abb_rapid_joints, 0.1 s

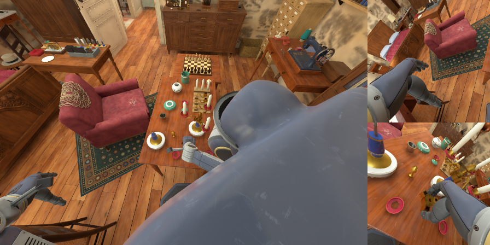R joints -17 -32 5 101 -35 -54 76, 282 -272 106, 0 0 -100, 70 -72 0, 44, tips 15 19 124, 23 78 125, 6 78 125, -10 42 56, -22 42 51. L joints 35 16 -26 126 12 -103 -1, 420 240 386, 0 0 -100, -100 0 0, 96, tips 15 12 123, 21 -106 124, 4 -106 125, -13 -107 122, -28 -104 102. Torso joints 804. Base. Head -45 57. Camera 80 -50 872, 38 -38 -84, -71 -71 0
T_ROB_R: MoveAbsJ [-16.7,-32.2,5.2,101.4,-35.5,-54.1,76.1], vmax, fine, tool0;
T_ROB_R: g_MoveTo 44.2;
T_ROB_R: Set_thumb [15.0,18.5,124.3];
T_ROB_R: Set_index [23.3,77.6,125.4];
T_ROB_R: Set_middle [6.2,77.9,125.1];
T_ROB_R: Set_ring [-10.3,41.9,56.0];
T_ROB_R: Set_little [-21.9,42.0,50.9];
T_ROB_L: MoveAbsJ [35.2,15.8,-26.3,126.1,11.8,-102.9,-0.9], vmax, fine, tool0;
T_ROB_L: g_MoveTo 96.0;
T_ROB_L: Set_thumb [15.1,12.0,123.1];
T_ROB_L: Set_index [21.1,-105.7,124.2];
T_ROB_L: Set_middle [4.0,-106.2,125.3];
T_ROB_L: Set_ring [-12.5,-106.9,121.5];
T_ROB_L: Set_little [-28.1,-104.4,102.2];
Set_torso [804.3];
Set_base [0.0,0.0,0.0];
Set_head [-45.0,57.3];

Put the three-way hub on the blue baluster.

T_ROB_R: MoveAbsJ [-20.2,-27.7,7.6,105.7,-29.9,-58.2,64.6], vmax, fine, tool0;
T_ROB_R: g_MoveTo 29.4;
T_ROB_R: Set_thumb [17.1,47.1,116.3];
T_ROB_R: Set_index [21.8,61.7,122.5];
T_ROB_R: Set_middle [5.4,63.1,121.2];
T_ROB_R: Set_ring [-10.6,42.1,55.8];
T_ROB_R: Set_little [-21.5,42.0,50.7];
T_ROB_L: MoveAbsJ [35.3,15.8,-26.3,126.1,11.8,-102.9,-1.0], vmax, fine, tool0;
Set_base [-0.1,0.0,0.0];
